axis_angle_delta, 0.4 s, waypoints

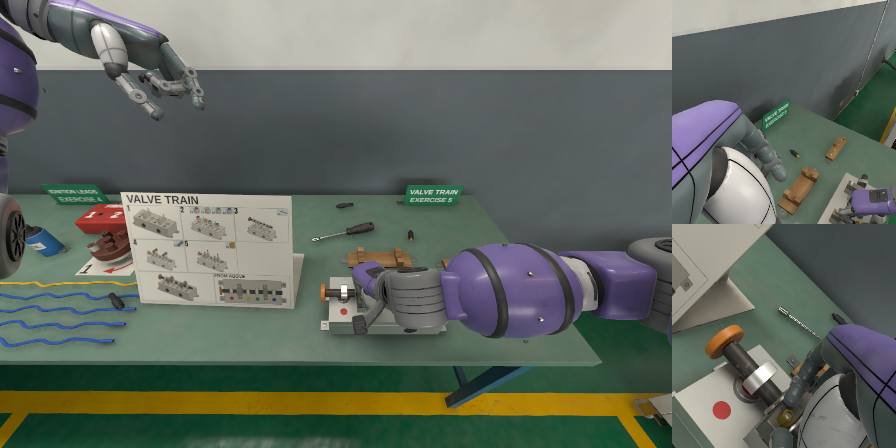R 377 -61 109, 5 0 -100, 94 33 4, 11, tips 17 28 106, 18 64 108, 7 44 67, -10 41 59. L 461 223 489, -40 -49 -77, -77 64 0, 25, tips 15 -19 125, 15 -75 125, 6 -43 74, -10 -40 66. Base. Head 0 42. Camera 116 0 576, 74 0 -67, 0 -100 0

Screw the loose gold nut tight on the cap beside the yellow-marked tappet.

right position: 0.1 0.2 0.0; rotation: 0.01 0.02 1.00 41.9; gripper: 0.9; thumb: 0.1 0.2 0.0; index: 0.0 0.1 0.0; middle: 0.0 0.0 0.7; ring: 0.0 -0.1 0.5
left position: 0.0 0.0 -0.1; gripper: 2.5; thumb: 0.0 0.0 0.0; index: 0.0 0.0 0.0; middle: 0.0 0.0 0.0; ring: 0.0 0.0 0.0
base: 0.0 0.0 0.0
head: -0.1 -0.1
